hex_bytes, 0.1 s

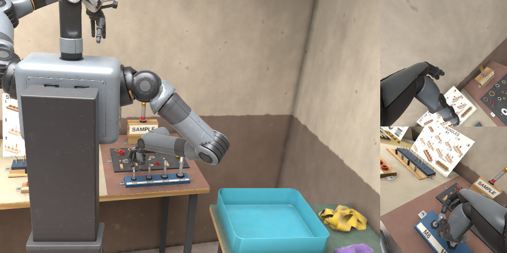R -171 813 1453, -16 98 -8, -55 -2 83, 6, tips 17 29 108, 25 58 110, 6 45 65, -13 42 58. L -367 300 1664, 0 100 0, 11 0 -99, 96, tips 17 13 122, 29 -106 123, 6 -107 125, -18 -107 121. Camera 875, 3 38 92, 100 -9 0

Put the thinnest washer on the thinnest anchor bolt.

7F5800834800800800FFF800800800800800800800800800800800800800800800800800800000800800800800800800800800800800800800
